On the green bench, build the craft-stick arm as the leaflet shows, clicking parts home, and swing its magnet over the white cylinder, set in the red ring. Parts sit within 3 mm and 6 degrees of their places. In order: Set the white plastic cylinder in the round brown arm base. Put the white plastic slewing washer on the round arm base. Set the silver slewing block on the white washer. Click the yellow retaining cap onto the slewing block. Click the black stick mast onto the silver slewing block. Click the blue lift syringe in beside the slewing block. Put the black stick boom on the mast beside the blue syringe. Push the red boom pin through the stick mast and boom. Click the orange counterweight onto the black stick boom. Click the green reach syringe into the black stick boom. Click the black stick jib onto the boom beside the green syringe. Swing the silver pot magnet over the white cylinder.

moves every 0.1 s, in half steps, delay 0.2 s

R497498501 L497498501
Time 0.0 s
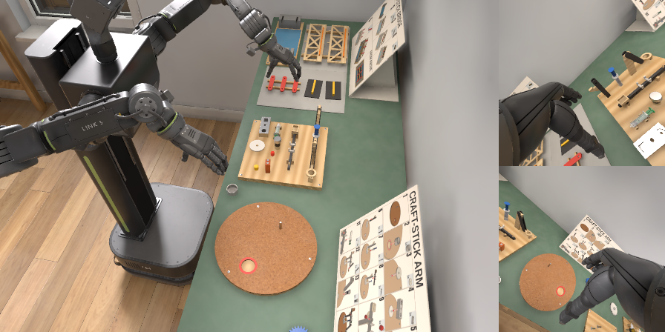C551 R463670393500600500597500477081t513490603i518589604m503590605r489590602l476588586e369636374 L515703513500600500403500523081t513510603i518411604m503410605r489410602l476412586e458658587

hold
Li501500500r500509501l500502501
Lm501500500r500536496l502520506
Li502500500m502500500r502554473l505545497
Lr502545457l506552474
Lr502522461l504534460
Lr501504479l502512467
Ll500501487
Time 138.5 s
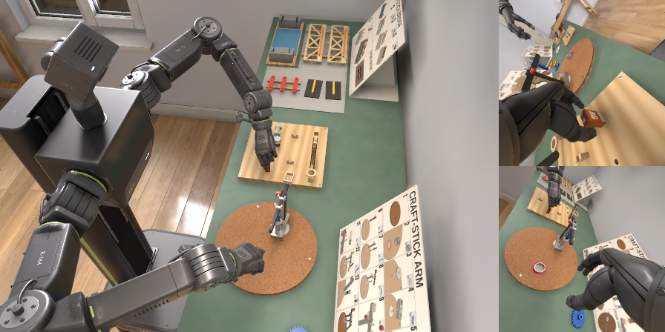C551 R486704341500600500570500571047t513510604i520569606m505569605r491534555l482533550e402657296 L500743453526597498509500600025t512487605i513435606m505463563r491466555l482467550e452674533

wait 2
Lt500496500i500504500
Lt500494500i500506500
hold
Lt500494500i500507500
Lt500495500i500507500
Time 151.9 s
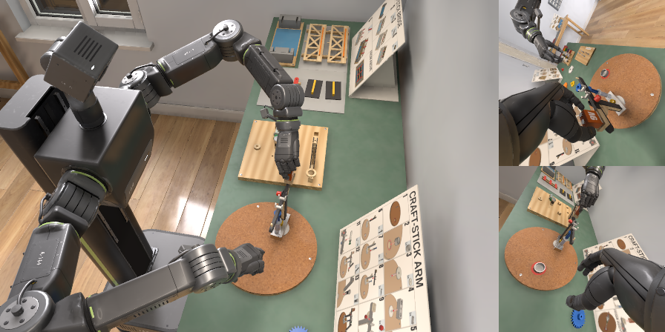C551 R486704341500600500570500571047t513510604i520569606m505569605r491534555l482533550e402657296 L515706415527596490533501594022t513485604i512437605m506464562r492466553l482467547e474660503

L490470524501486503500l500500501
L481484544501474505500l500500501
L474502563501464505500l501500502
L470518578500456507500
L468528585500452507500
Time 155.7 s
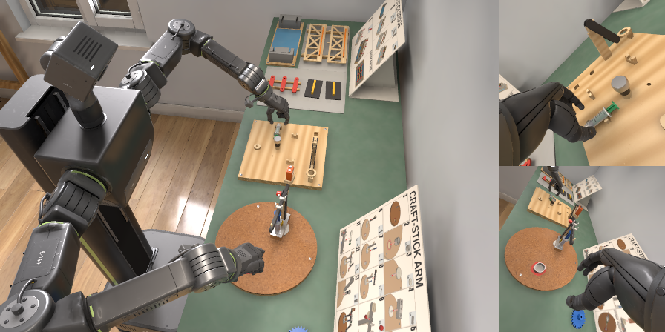C551 R486704341500600500570500571047t513510604i520569606m505569605r491534555l482533550e402657296 L512741498500600500402500519022t512485604i512437605m506464562r492466555l482467550e428681545

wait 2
L498506499t500498500i500502500
L498512499t501490499i501509499m500500499l500500499
L498520499t500498500i500502500m500499500l499500500
L496522500t501493499i501506499l500500499
L496526500t500501500i500498500m500500501l500500501
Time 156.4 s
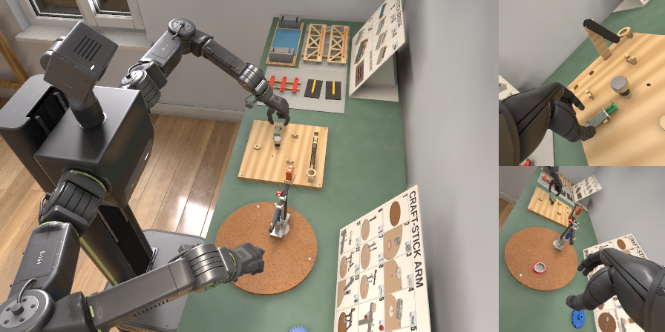C551 R486704341500600500570500571047t513510604i520569606m505569605r491534555l482533550e402657296 L512742498500600500402500519015t513480604i513442605m506464562r492466555l482467550e429680545

L497526501l501500500
L497520501i499498501
hold
hold
L498500499
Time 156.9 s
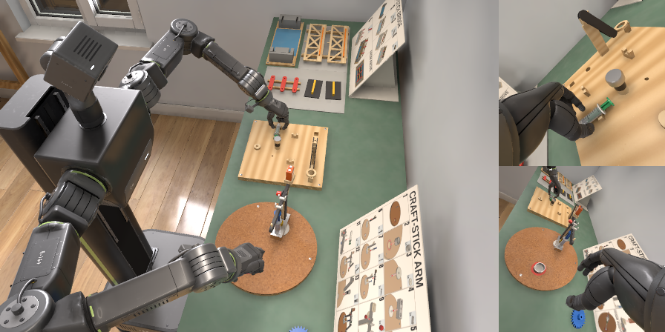C551 R486704341500600500570500571047t513510604i520569606m505569605r491534555l482533550e402657296 L512747498500600500402500519015t513480604i513441605m506464563r492466555l482467550e430681545

hold
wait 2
Lt499496501i500506500
hold
Lt500495500i501506500
Lt500494500i501507500
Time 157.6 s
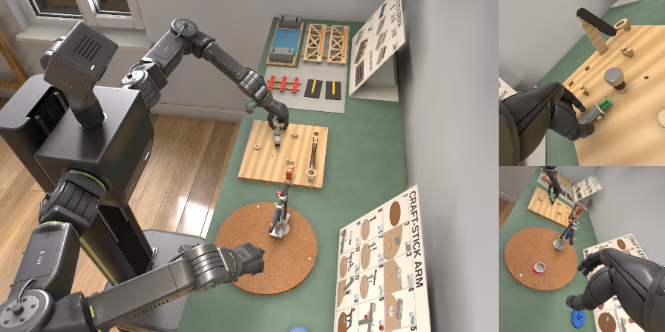C551 R486704341500600500570500571047t513510604i520569606m505569605r491534555l482533550e402657296 L512747498500600500402500519011t512478605i512445606m506464563r492466555l483467550e430681545

Lt501494500i501506500
Lt500495500i500506500
Lt500498499
Lt500493497i501508497m500500499
Lt501487495i502513494m500500497r500500497l500500498
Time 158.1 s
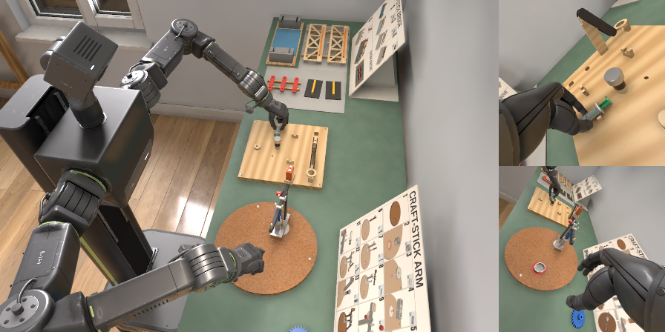C551 R486704341500600500570500571047t513510604i520569606m505569605r491534555l482533550e402657296 L512747498500600500402500519004t513473605i513450606m506464563r492466555l483467550e430681545

Lt502483494i503516493
Li503515494m500500497
Lm500500497r500500498l500500498
Lr500500498
Lm500500497r500500498l501500498
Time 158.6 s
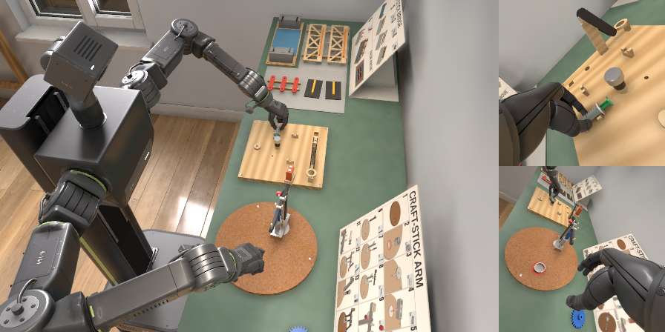C551 R486704341500600500570500571047t513510604i520569606m505569605r491534555l482533550e402657296 L512747498500600500402500519002t513472604i515452605m506464559r492466552l482467548e430681545

hold
Lt502485495m500500497r500500498l500499498
hold
L498490499
L498476499m500499498r499499498l500499498
L498454499
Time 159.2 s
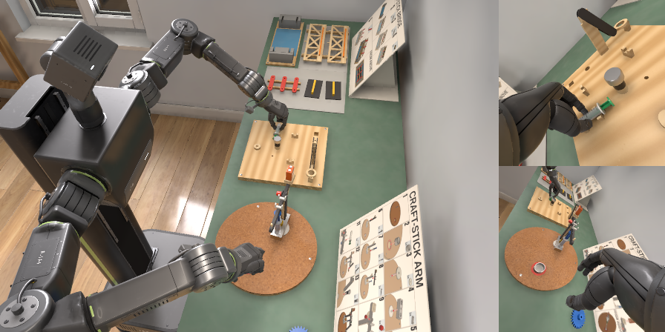C551 R486704341500600500570500571047t513510604i520569606m505569605r491534555l482533550e402657296 L512747498500600500402500519002t513473604i515452605m506463554r492466549l482466545e430681545

L498434496
L496414484
L497396463500502500500t503485495r500499499
L496392437
L496398409500504500500
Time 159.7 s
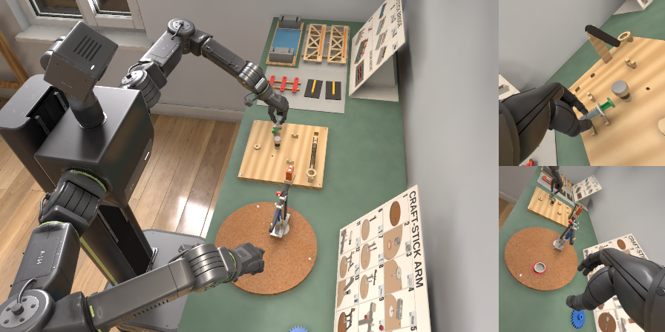C551 R486704342500600500570500571047t513510604i520569606m505569605r491534555l482533550e402657296 L511735496500600500402500519003t513472604i515452606m506462553r491465547l482465543e428680545

L495414388500506500500
L494430370500506500500
L493440363500506500500
L494446359500506500500
L492448358500506500500
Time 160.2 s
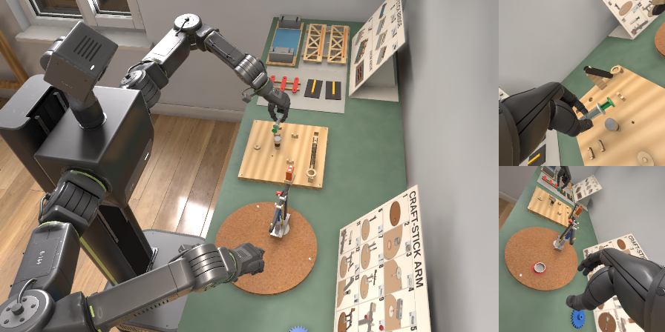C551 R486704341500600500570500571047t513510604i520569606m505569605r491534555l482533550e402657296 L511718475500600500402500522003t513472604i515452606m506462553r491464547l482465543e441673540

L492450358500506500500e598440419
L492448358500506500500e592436408
L492448358500506500500e586434400
L492448358498506499500
L492450358498506499500e569436385
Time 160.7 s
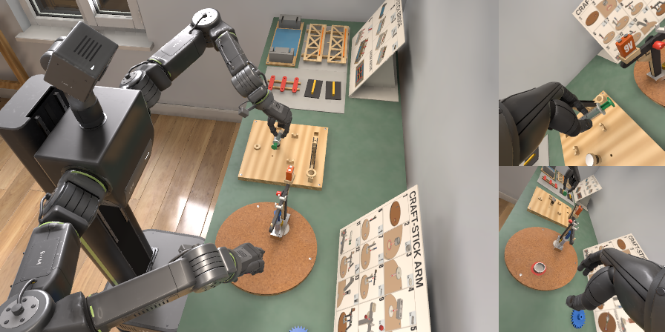C551 R486704341500600500570500571047t513510604i520569606m505569605r491534555l482533550e402657296 L510708445500600501403500526003t513472604i515452606m506462553r491464547l482465543e459661525

L492450358498506499500t504485495r500499500e557428378
L492448358498506499500e546430372
L492450358498506499500e534430369
L492452358500506500500e524436366
L493466363498506499500e519452367
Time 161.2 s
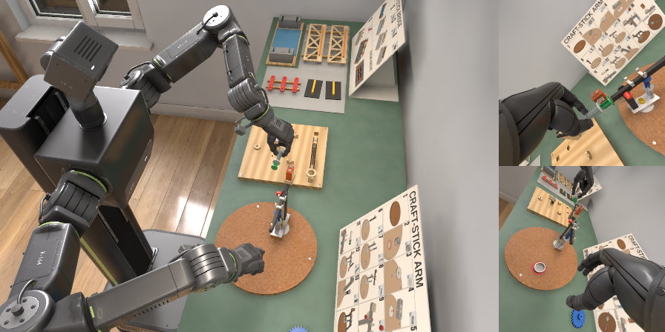C551 R486704341500600500570500571047t513510604i520569606m505569605r491534555l482533550e402657296 L510699421500600501404499529003t514472604i515452606m506462553r492464547l482465543e471648502

L494490370e519476374
L495520392498504499500e521502394
L496550421e522518420
L496564451e519526449
L497568477498502499500
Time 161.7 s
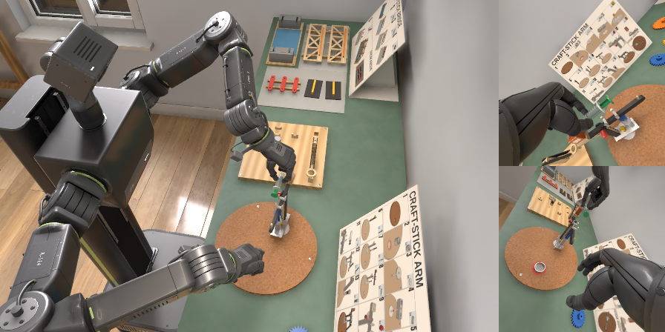C551 R486704341500600500570500571047t513510604i520569606m505569605r491534555l482533550e402657296 L509698396499600501405499532003t515472604i515452606m506462553r492464547l482465543e475643479

L497556493
hold
L499516502
hold
hold
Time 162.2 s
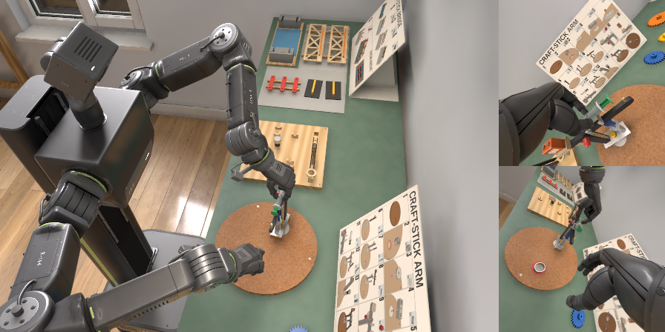C551 R486704341500600500570500571047t513510604i520569606m505569605r491534555l482533550e402657296 L509708393500600501406500533003t515472604i515452606m506462553r492464547l482465543e477647475

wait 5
L497498505
hold
L499500506
hold
L498500503
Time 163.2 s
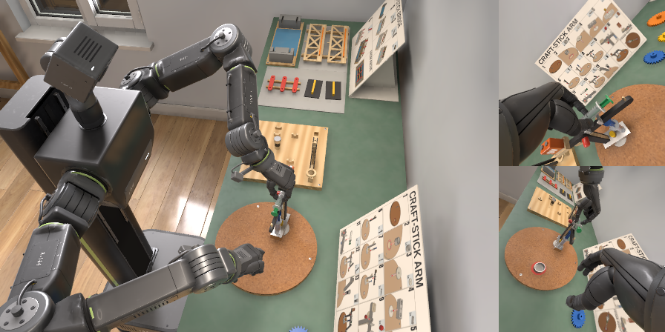C551 R486704341500600500570500571047t513510604i520569606m505569605r491534555l482533550e402657296 L509708394500600500406500533003t515472604i515452606m506462553r492464547l482465543e477647475

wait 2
L500498504
L500500507503502499500
L502502508505504499500
L500506507
L500510504
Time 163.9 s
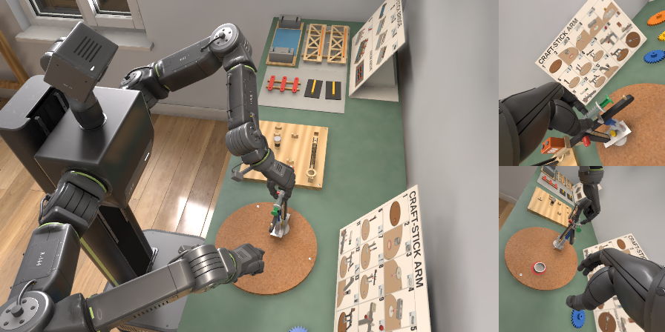C551 R486704341500600500570500571047t513510604i520569606m505569605r491534555l482533550e402657296 L509708394500600502406500534003t515472604i515452606m506462553r492464547l482465543e477647476

L498512503
L498512503
L498512503
L498512503
L496512502
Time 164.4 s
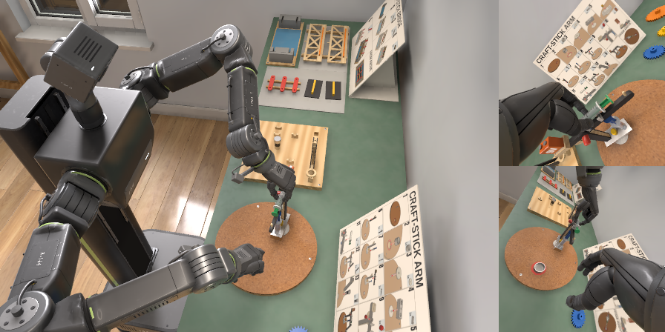C551 R486704341500600500570500571047t513510604i520569606m505569605r491534555l482533550e402657296 L509711395500600503406499535003t515472604i515452606m506462553r492464547l482465543e477648475

L497510501
hold
Lt501485495
hold
L498500503
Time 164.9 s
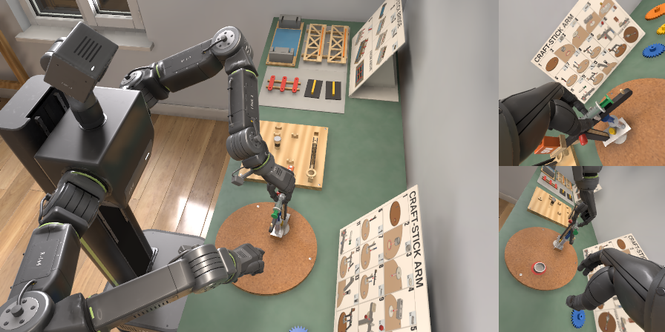C551 R486704341500600500570500571047t513510604i520569606m505569605r491534555l482533550e402657296 L509712394500600503406499535003t515472604i515452606m506462553r492464547l482465543e478649475

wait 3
Lt501488497i501511496
Lt500496499i500504499
Lt500501500i500499500
Lt500501500i500499500
Lt500502500i500498500
Lt500502500i500498500
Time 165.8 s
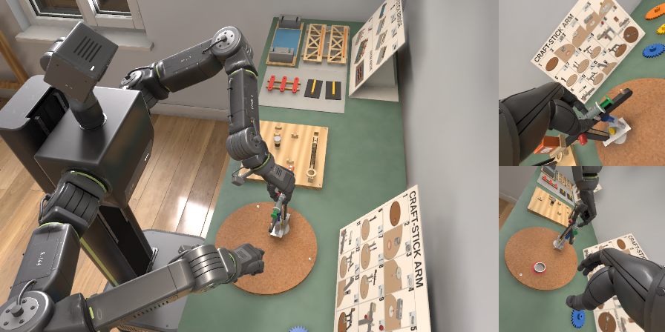C551 R486704341500600500570500571047t513510604i520569606m505569605r491534555l482533550e402657296 L509712395500600503406499535005t514474605i515450606m506462553r492464547l482465543e478649475

Lt500505500i500494500m500500501r500501501l500500501
Lt499505500i498494500m500501505r500500503l501502502
Lt499502500m500500505r500501504l500502504
Lm500500505l500501503
L499496502m500500505r500502504l500500502
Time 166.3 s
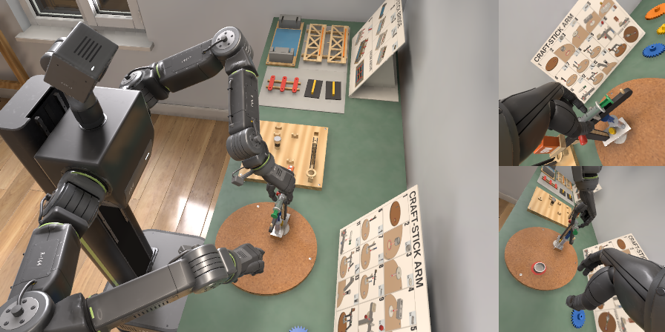C551 R486704341500600500570500571047t513510604i520569606m505569605r491534555l482533550e402657296 L509713395500600503406499535013t514479605i514444606m506463556r492464549l482466544e478649475

L499486502m500500502r500501504l500500501
L499474502m500500502r500501503l500500501
L498472503496500500500m500500502l500500501
L496478502493500500500r500500501l500500501
Lr500500501l500500501
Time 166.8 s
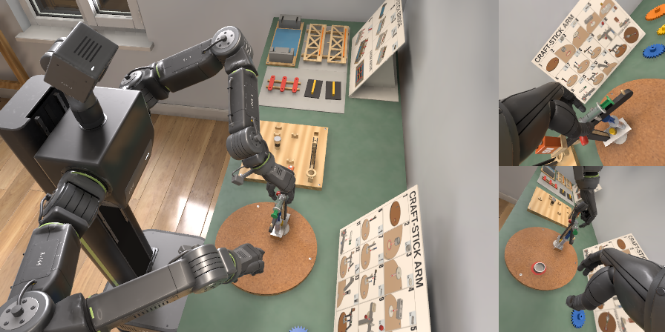C551 R486704341500600500570500571047t513510604i520569606m505569605r491534555l482533550e402657296 L509711395500600503406499535013t513478605i513443606m506463560r492466554l482467547e477648476

Ll501500501
Ll501500501
Ll500500501
Ll500500501
Ll500500501
Lt500497500i500505500
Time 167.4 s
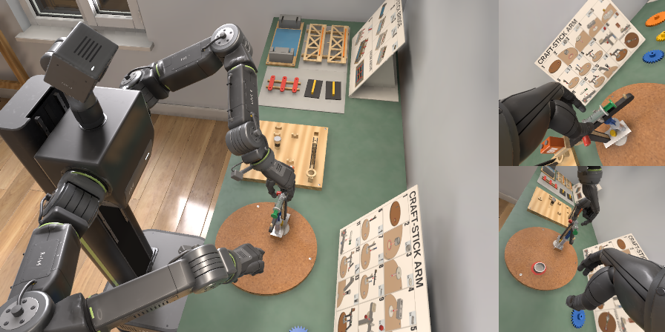C551 R486704341500600500570500571047t513510604i520569606m505569605r491534555l482533550e402657296 L509709394500600500406500535013t513478605i513443606m506463562r492466555l482467549e477648477

L498500503t500495500i500507500
L499502502t499495500i500507500
Lt499495500i500508500
Lt500495500i501507500
Lt500495500i501508499
L498500503t500495500
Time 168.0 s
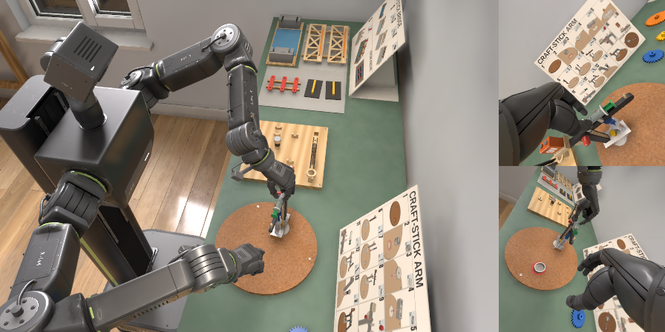C551 R486704341500600500570500571047t513510604i520569606m505569605r491534555l482533550e402657296 L509709394500600500406500535001t512472605i513452607m506463562r492466555l482467550e477648477

L498502503t500495500e499496497
L498506503t500495500
L498510503t501496499i501504499
L499512502t501491497i502509497m500500498r500500499l500500499
L499512502t500493497i501507497m500500497r500500498l500500498
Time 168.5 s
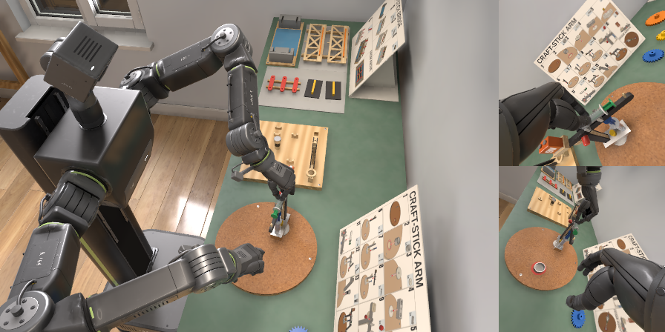C551 R486704341500600500570500571047t513510604i520569606m505569605r491534555l482533550e402657296 L509710394500600500406500535000t513467605i514457606m506463562r492466555l482467550e477648477

L499514502t500491497i501510496
L498518503m500500497r500500498l501500498
L498520503r500500498
Lt501490497l500499499
Lr500499498l500499499
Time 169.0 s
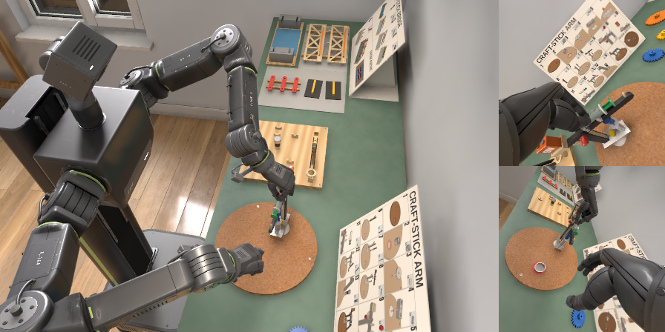C551 R486704341500600500570500571047t513510604i520569606m505569605r491534555l482533550e402657296 L509711394501600500406501534000t512468605i514460604m506463558r492466553l482467547e478648476

L501512503
L500506504
L500498504
L498492503
hold
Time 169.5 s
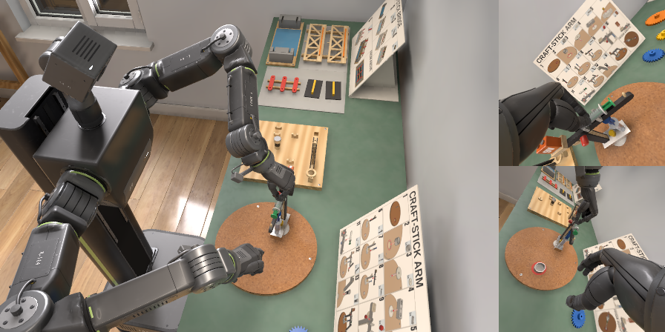C551 R486704341500600500570500571047t513510604i520569606m505569605r491534555l482533550e402657296 L509711394500600500406500535000t512468605i514460604m506463558r492465551l482466546e478649477

Lt501489497i501508497
hold
Lt501495499i500498501
Lt501496499m500500502r500501502l500501501
Lt501495499i500501500m500500503r500501503l500501502
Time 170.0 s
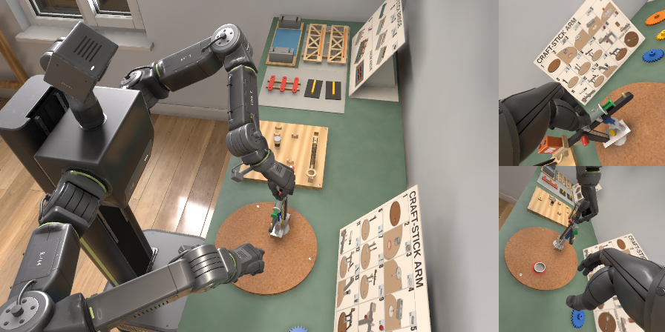C551 R486704341500600500570500571047t513510604i520569606m505569605r491534555l482533550e402657296 L509710394500600500406500535000t512468605i514460605m506463558r492465551l482466546e477648477

Lt502487496i502511496m500500501r500500501l500500501
Lt502486495i502512495m500500498r500499498l500499499
Lr500500498
L499494502t502490496i501509496m500500497r500500498l500500498
L499486502t502485494i502514494m500500497r500500498l500500498
L499478502t503484493i503516493
